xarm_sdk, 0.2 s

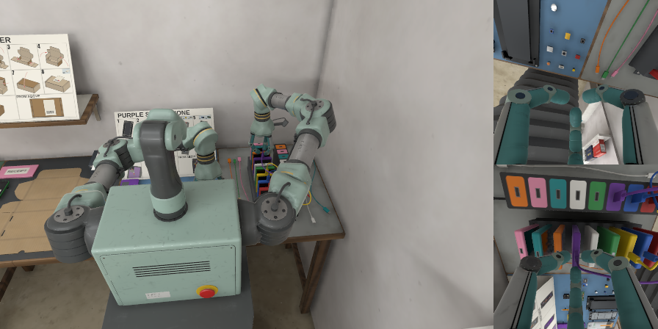R 584 -289 196, -5 -6 -100, -89 46 2, 20, tips 0 -18 146, 16 9 147, -16 9 146. L 369 -75 167, -22 -5 -98, 71 -69 -12, 22, tips 0 20 133, 16 -9 132, -16 -10 132. Base. Camera -419 -102 1002, 75 -9 -66, -11 -99 2
right.set_servo_cartesian([584.5, -289.0, 196.0, 179.1, -4.3, -117.3])
right.set_gripper_position(120)
right.move_thumb(0.0, -17.6, 146.3)
right.move_index(15.6, 9.1, 146.6)
right.move_middle(-16.0, 9.1, 146.5)
left.set_servo_cartesian([369.5, -74.8, 166.5, -173.1, 10.9, 47.0])
left.set_gripper_position(132)
left.move_thumb(0.0, 19.5, 133.1)
left.move_index(15.9, -9.4, 132.1)
left.move_middle(-16.5, -9.6, 132.2)
base.move(0.0, 0.0, 0.0)

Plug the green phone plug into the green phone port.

right.set_servo_cartesian([584.3, -288.8, 224.6, 179.1, -4.3, -117.2])
right.set_gripper_position(276)
right.move_thumb(0.0, -34.9, 146.3)
right.move_index(30.4, 17.2, 146.6)
right.move_middle(-29.6, 17.2, 146.5)
left.set_servo_cartesian([368.1, -86.6, 156.6, -172.8, 12.1, 46.8])
left.set_gripper_position(129)
left.move_thumb(0.0, 19.1, 133.1)
left.move_index(16.4, -9.7, 132.1)
left.move_middle(-16.2, -9.4, 132.3)
